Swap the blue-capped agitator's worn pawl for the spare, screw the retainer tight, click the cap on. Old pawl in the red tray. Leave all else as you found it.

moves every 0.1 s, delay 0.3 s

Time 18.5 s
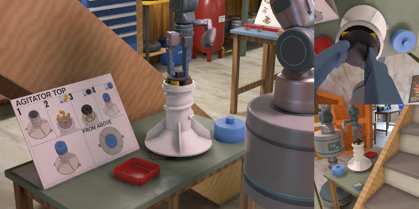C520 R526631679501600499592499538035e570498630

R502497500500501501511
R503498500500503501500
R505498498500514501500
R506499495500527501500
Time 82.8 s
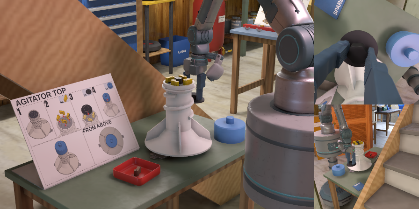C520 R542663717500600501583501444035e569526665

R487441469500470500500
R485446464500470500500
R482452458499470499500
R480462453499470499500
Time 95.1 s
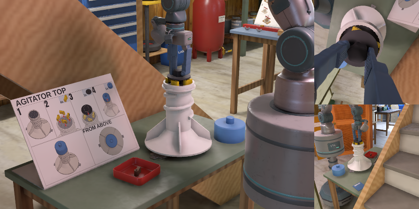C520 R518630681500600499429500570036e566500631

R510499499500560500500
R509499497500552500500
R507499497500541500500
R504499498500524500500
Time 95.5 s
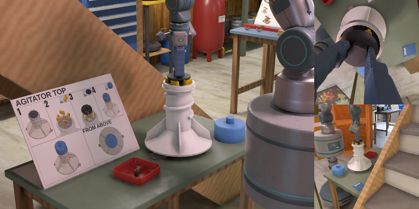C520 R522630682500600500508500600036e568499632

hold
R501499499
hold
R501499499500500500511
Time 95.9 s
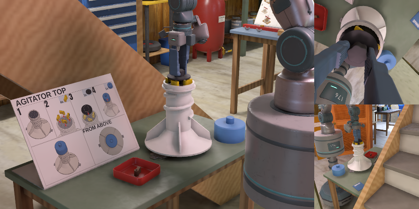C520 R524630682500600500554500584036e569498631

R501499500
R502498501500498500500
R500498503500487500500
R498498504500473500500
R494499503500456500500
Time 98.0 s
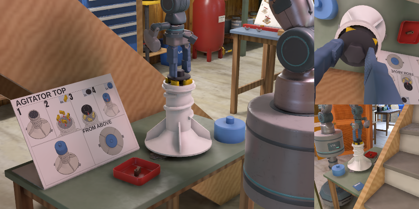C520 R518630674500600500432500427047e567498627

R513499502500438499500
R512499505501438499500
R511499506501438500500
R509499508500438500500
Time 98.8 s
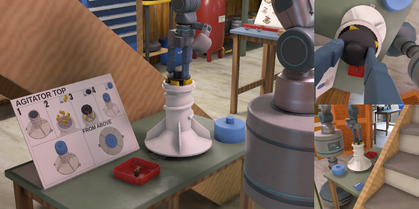C520 R526630675499600500584500446047e571496627

R497499506500459500500
R498499503501476500500
hold
hold
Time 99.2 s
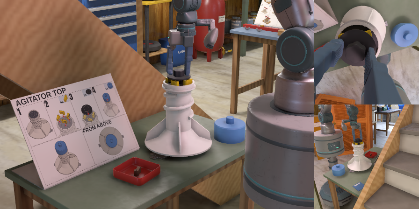C520 R527630679500600499597500525047e571497630

R500499499
hold
hold
R501499499500500500460
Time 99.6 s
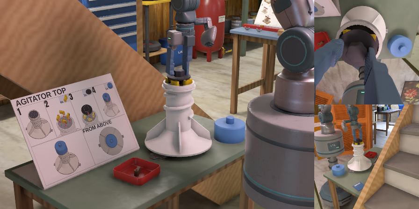C520 R526630680500600500589500545047e571497630

R500499498500502500460
R501499497500513500460
R502499495500528500500
R502499492500544500463
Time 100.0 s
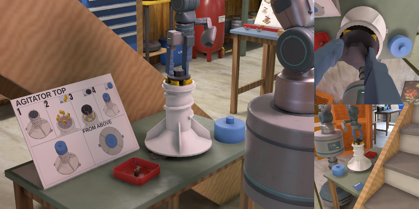C520 R526630680500600500590500544047e571497630

R501499490499555501500
R499499490499560501500
R497499490500562501500
R495499491500562501500
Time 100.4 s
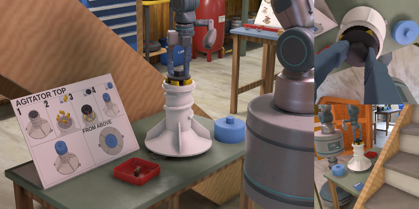C520 R526630678501600500600499501036e571497629

R494499492500562501500
R493499494500562502500
R492499496500562502500
R491499498500561502500
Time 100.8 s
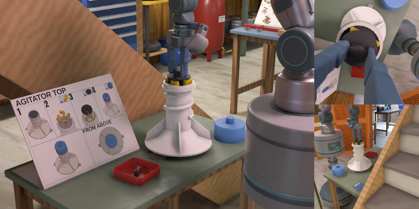C520 R524630674501600500565499424036e570496627

R491499500501561501500
R492499503501562501500
R493499504501562501500
R494499506501562501500
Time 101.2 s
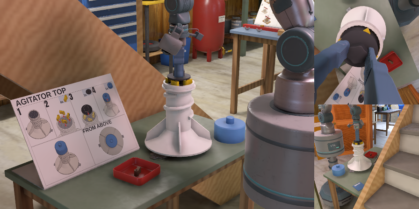C520 R521630673501600499484500401036e568497627

R496499507501562501500
R498499508501562501500
R500499509501562501500
R502499509501562500500
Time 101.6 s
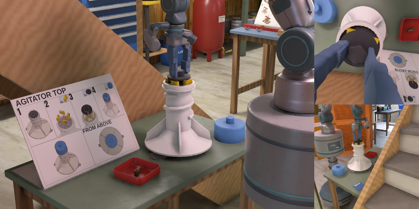C520 R518630675501600499414500449036e567498628

R504499508501562500500
R506499507501562500500
R508499506501562500500
R509499504501562500500
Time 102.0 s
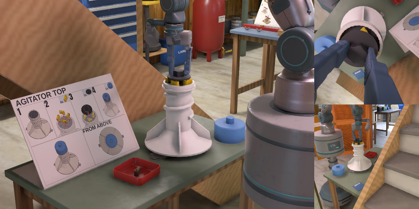C520 R517630679500600499406500533036e566500630

R510499503500562500500
R511499500500562500500
R511499499500560500500
R509500497500552500500
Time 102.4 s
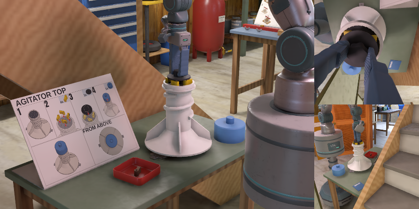C520 R520630682500600500465500594036e567500632

R507500497500541500500
R505500497500524500500
hold
hold
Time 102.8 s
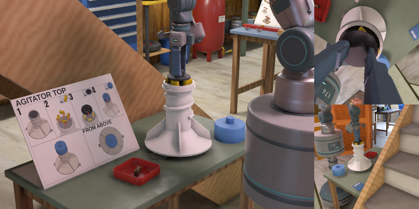C520 R523630682500600500542500591036e569499631

hold
R502499500500500500511
R502499501500498500500
R501498503500486500500
R498498504500472500500
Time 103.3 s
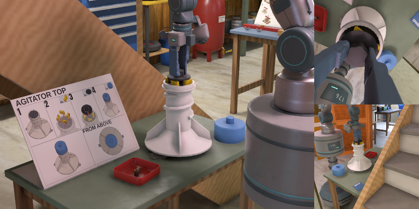C520 R524630682500600500554500584036e569498631

R493499503500456500500
R490499501500445500500
R489499499501439500500
R490499497501438500500
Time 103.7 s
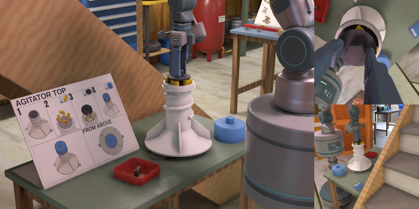C520 R523630683500600500531500595047e569499632

R490499494501438500500
R491498492500438500500
R494498490500438500500
R496498489500438500500
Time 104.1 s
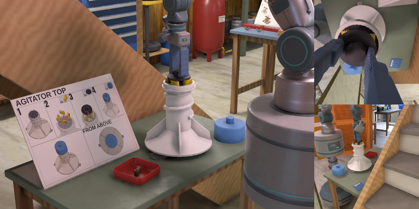C520 R519630683500600500449500586047e567500632

R499499487500438500500
R501499487500438500500
R504499488500439500500
R506499489500439500500
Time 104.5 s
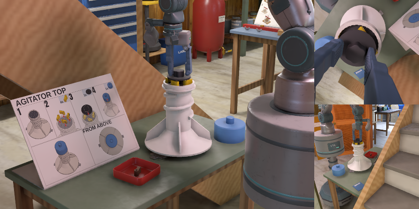C520 R516630679500600500401500516047e565500630

R508499490500438500500
R510499492500438500500
R512498494500438500500
R513499496500438499500
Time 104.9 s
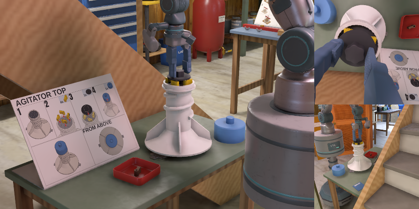C520 R517630674500600501424500435047e566498628

R513499499500438499500
R513499502500438499500
R512498505500438500500
R511499507500438500500
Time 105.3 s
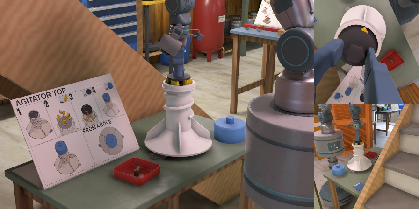C520 R522630672500600500502500400047e569496626

R509499508500439499500
R507499510501439499500
R504499511501438500500
R502499510500439500500
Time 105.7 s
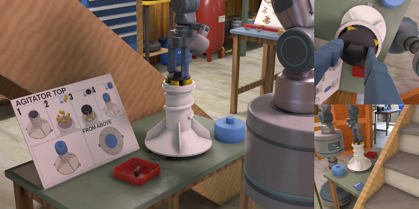C520 R526630674500600500578500437047e571496627

R499499508500448499500
R497499506501459500500
R497498503501476500500
hold
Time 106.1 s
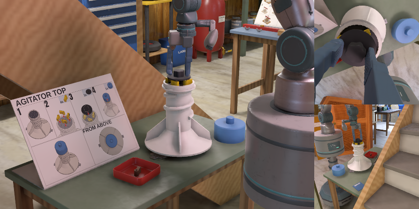C520 R527630679500600499598500517047e571497629

hold
hold
R501499499500500500460
R500499498500502500460
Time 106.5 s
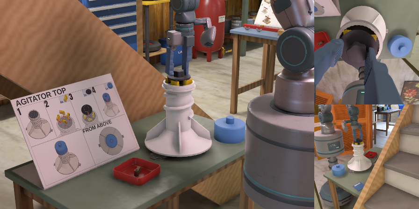C520 R526630680500600500589500545047e571497630

R501499497500514500460
R502499495500528501461
R502499493500544501500
R501499491500555501500
R499499490500560501500
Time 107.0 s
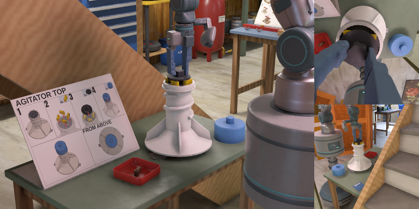C520 R526630679501600500592500539037e570497630

R497499491500562501500
R496499492500562502500
R494499493500562502500
R493499495500562502500
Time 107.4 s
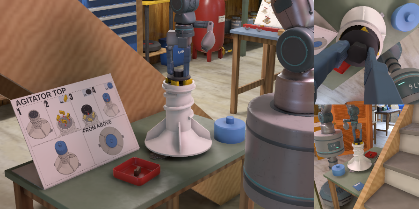C520 R526630676501600500595499469036e570497628

R492499496500562502500
R492499499500562502500
R492499500501562502500
R493499503501562501500
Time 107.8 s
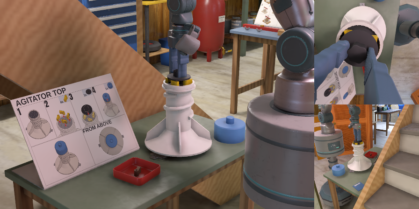C520 R523630674501600500537499407036e569497627

R494499504501562501500
R495499506501562501500
R497499507501562501500
R499499508501562501500
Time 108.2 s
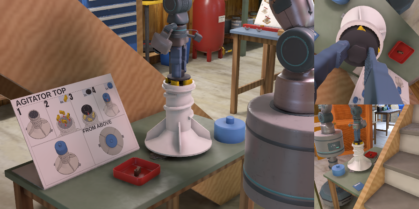C520 R519630674501600499453500412036e567498628

R500499508501562500500
R503499508501562500500
R504499508501562500500
R506499507500562500500
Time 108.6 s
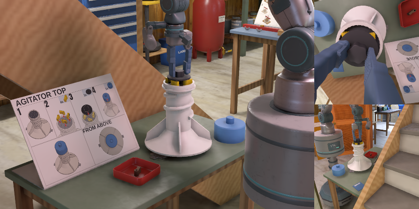C520 R517630677500600499402500479036e566499629

R508500506500562500500
R509500504500562500500
R510500502500562500500
R510500500500562500500
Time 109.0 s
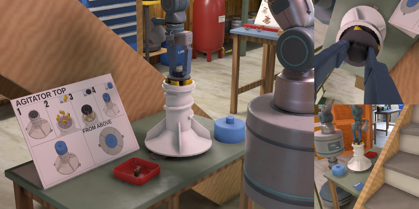C520 R518630681500600500421500562036e566500631

R510500499500560500500
R509500497500552500500
R507500497500541500500
R504500497500524500500
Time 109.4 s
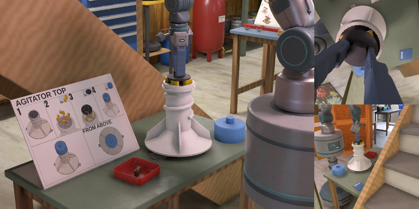C520 R521630682500600500497500600036e568499632

hold
R501500499
hold
R501500499500500500511
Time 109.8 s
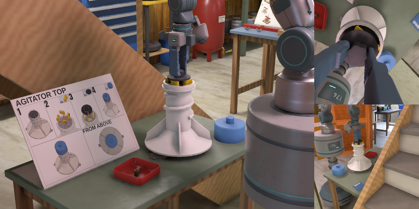C520 R524630682500600500553500585036e569499631

R501499500
R502499501500497500500
R500498503500486501500
R498499504500472500500
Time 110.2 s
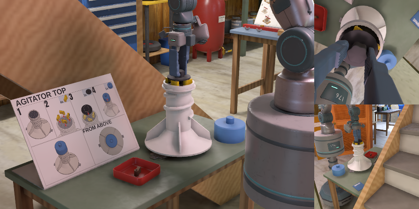C520 R524631682500600500554500584045e569499631

R493499503501457500500
R490499501501445500500
R489498499500439500500
R490499496500438500500
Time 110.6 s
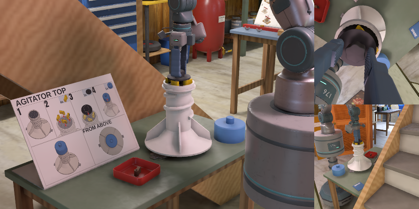C520 R523631683500600500530500595047e569499632

R490499494500438500500
R491498492501438500500
R494498490500438500500
R496499488500439500500
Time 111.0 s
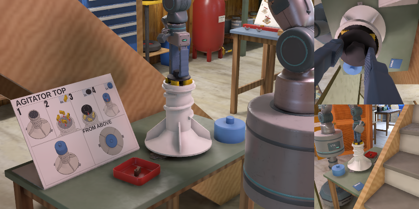C520 R519631682500600500449500586047e567500632

R499499488500439500500
R501499488500438501500
R504499488500438500500
R506499488500438500500
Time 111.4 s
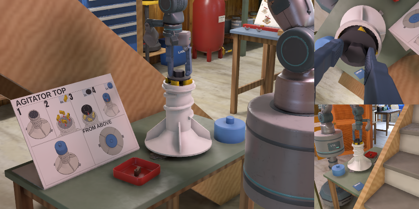C520 R516631678501600500401501516047e565500631

R508498490500438500500
R510498492500438500500
R512499495500438499500
R513499496500438499500
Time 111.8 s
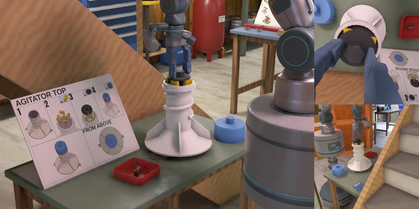C520 R517631674500600500425500434047e566498628

R513499499500438500500
R513499501500439500500
R512499505500439499500
R511499507500438499500
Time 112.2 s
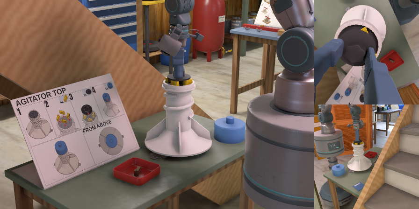C520 R522630672500600500502500400047e568497626

R509499508500438499500
R507499509501438500500
R505499511501438500500
R502499511501439500500
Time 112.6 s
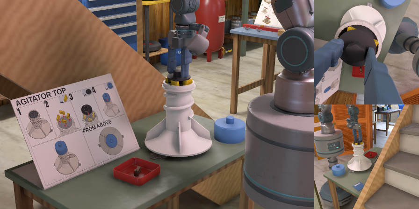C520 R526631674500600500578500437047e571496627

R499499509500448499500
R497498506500459499500
R497498503501477500500
R499499500501491501500
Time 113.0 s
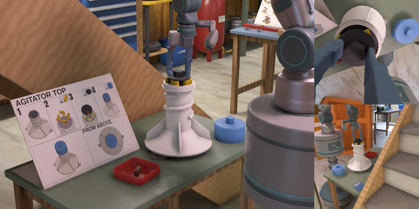C520 R527631679500600500598500518047e571497629

hold
hold
R500498500500500500460
R500498499500502500460
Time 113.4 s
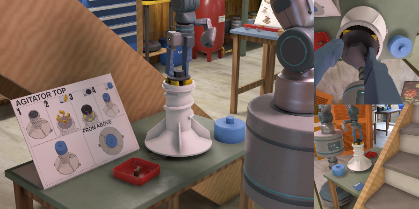C520 R526631680500600500589500545047e570497630

R501499497500514500460
R502499494500528500500
R502499492500544500490
R501499490499555501490
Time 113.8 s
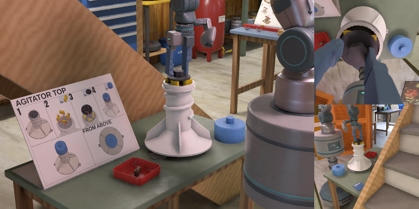C520 R526630680500600500590500543041e570497630

R499499490499561501490
R497499490500562501500
R495499491500562501500
R494499493500561501500
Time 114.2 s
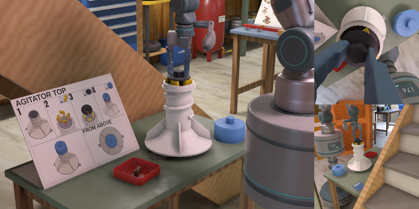C520 R526630677501600500598500480036e571497629

R493499494500561502500
R492499496500562502500
R491499498500562502500
R491499500500562502500
